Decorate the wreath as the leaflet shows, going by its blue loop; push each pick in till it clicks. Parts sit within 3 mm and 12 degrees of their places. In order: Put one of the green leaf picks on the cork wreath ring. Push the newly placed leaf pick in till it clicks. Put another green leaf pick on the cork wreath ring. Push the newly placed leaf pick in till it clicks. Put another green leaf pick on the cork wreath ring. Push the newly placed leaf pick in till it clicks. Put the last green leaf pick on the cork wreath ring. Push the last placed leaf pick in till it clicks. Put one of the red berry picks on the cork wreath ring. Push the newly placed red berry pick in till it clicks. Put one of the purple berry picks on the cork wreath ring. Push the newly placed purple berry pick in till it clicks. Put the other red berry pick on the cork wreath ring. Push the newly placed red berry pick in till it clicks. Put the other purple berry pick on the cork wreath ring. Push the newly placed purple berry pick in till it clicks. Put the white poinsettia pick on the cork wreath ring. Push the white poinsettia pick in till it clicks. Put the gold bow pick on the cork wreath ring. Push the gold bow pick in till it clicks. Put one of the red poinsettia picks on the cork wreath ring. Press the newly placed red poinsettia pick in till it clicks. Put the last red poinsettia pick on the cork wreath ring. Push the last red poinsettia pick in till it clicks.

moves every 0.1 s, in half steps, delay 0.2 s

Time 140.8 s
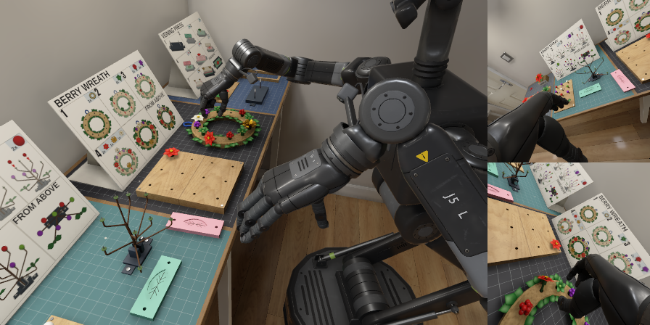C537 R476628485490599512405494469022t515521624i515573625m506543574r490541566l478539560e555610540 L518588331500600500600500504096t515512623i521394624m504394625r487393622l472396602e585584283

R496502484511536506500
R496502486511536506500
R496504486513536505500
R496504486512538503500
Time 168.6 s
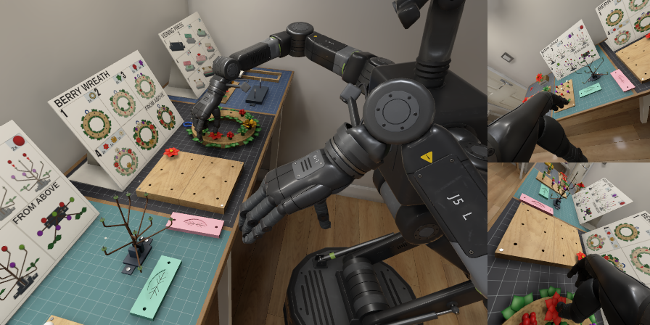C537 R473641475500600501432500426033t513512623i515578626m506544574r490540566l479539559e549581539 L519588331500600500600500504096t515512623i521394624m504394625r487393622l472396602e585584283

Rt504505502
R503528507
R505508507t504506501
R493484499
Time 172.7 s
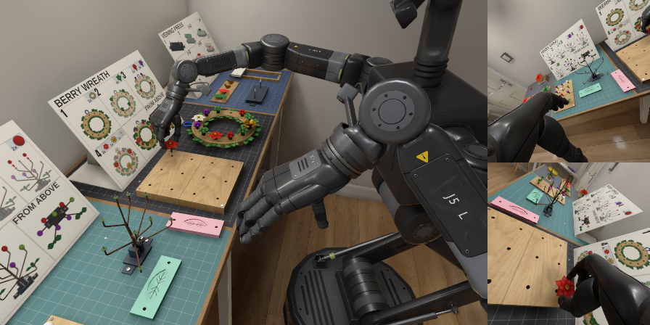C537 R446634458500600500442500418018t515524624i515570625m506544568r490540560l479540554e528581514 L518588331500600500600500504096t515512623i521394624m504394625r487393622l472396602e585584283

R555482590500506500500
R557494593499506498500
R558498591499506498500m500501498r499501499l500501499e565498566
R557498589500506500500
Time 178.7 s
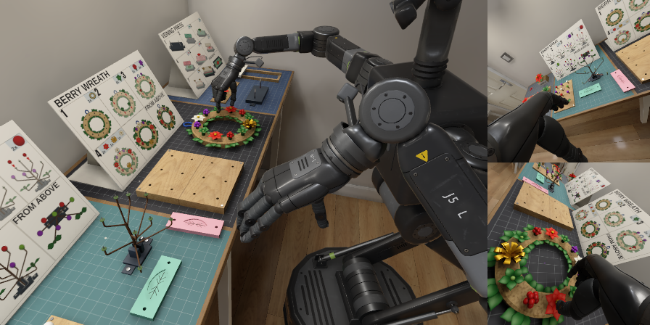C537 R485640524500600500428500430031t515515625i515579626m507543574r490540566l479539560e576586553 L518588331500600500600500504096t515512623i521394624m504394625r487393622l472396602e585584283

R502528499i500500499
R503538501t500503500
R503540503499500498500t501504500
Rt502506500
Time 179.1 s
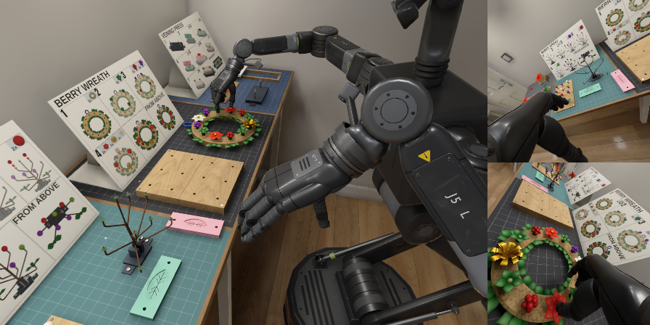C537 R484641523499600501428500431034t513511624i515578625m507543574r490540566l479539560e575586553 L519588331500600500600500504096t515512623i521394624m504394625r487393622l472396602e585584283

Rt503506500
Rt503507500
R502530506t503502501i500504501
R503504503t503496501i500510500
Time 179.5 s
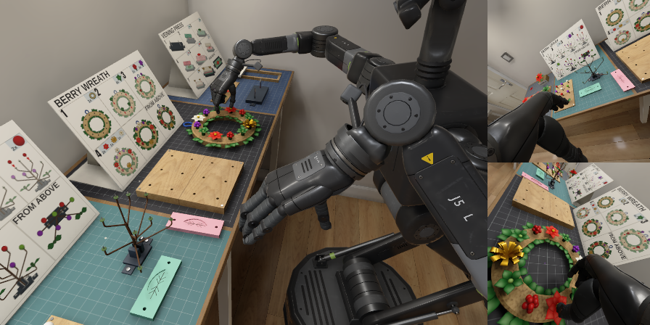C537 R484641523500600502428502431034t513512623i515579625m507543574r490540566l479539560e575586552 L519588331500600500600500504096t515512623i521394624m504394625r487393622l472396602e585584283

R503472503t503487501i500515500
R503432503t504478500i500517500
R507400506497504503500t500478498i500517498
R513392510499510503500t499486498i501511498
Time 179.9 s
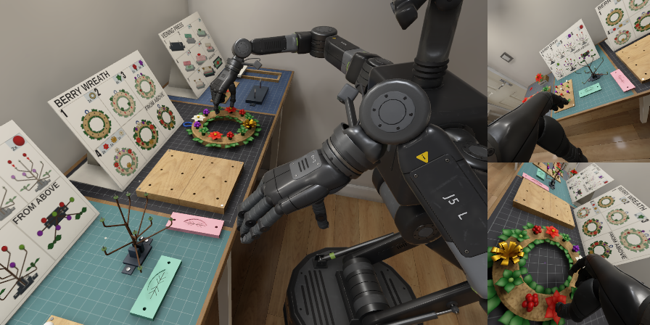C537 R484638524501600501428501430047t516505625i515591625m507543574r490540566l479539560e576586553 L517588331500600500600500504096t515512623i521394624m504394625r487393622l472396602e585585283

R519396518498514501500
R523402529500520500500t499499500e519484505
R526408537500526500500e523486503
R532412541500530500500
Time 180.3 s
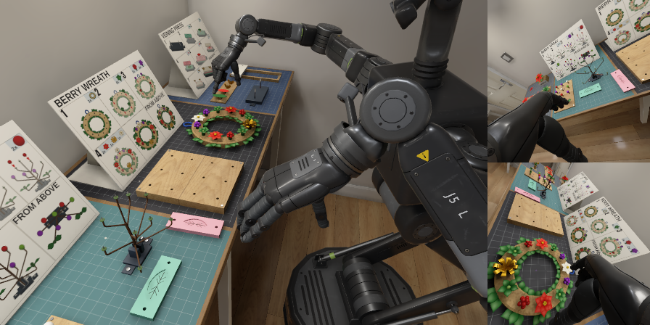C537 R487615527500600500423500437071t516487623i515603625m507543574r490540566l479539560e580583554 L518588331500600500600500504096t515512623i521394624m504394625r487393622l472396602e585584283

R535422542499530498500
R528438536500526500500
R519458525502520499500
R510478513
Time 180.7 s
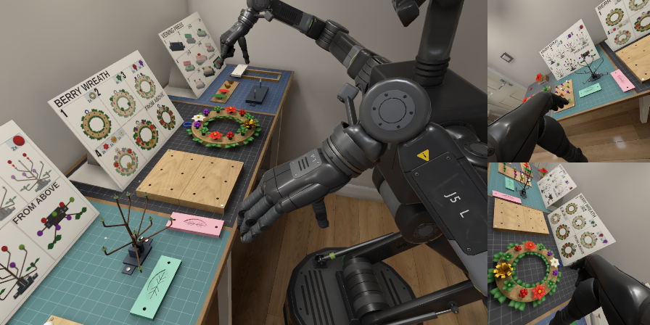C537 R494598536500600499411499455070t515488623i516603625m507543574r490540566l479539560e584582555 L518588331500600500600500504096t515512623i521394624m504394625r487393622l472396602e585584283

hold
R500498500500500500500
hold
hold
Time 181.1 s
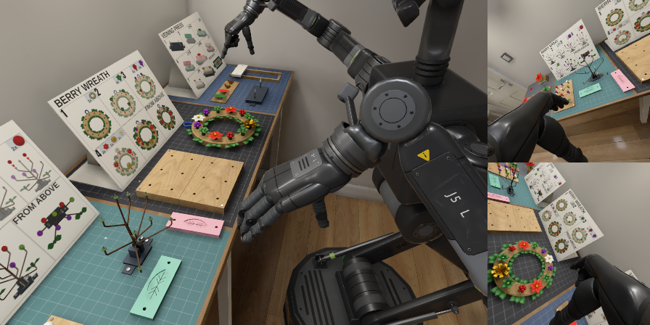C537 R496594538500600500408500461070t515488623i516603625m507543574r490540566l479539560e585582555 L518588331500600500600500504096t515512623i521394624m504394625r487393622l472396602e585584283

hold
hold
hold
hold
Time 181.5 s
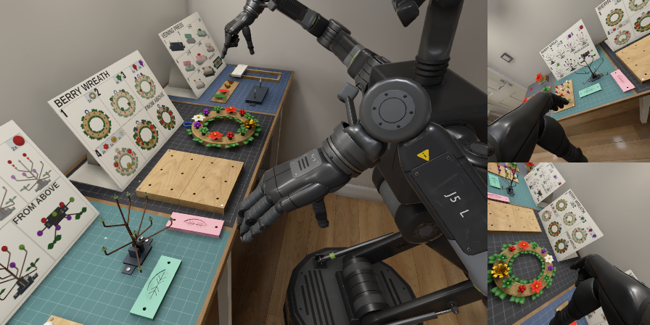C537 R496594539500600500408500461070t515488623i516603625m507543574r490540566l479539560e585582555 L518588331500600500600500504096t515512623i521394624m504394625r487393622l472396602e585584283

hold
hold
hold
hold
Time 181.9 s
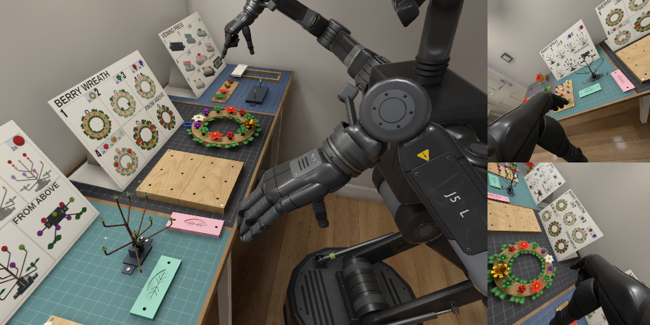C537 R496594539500600500408500461070t515488623i516603625m507543574r490540566l479539560e585582555 L518588331500600500600500504096t515512623i521394624m504394625r487393622l472396602e585584283

done
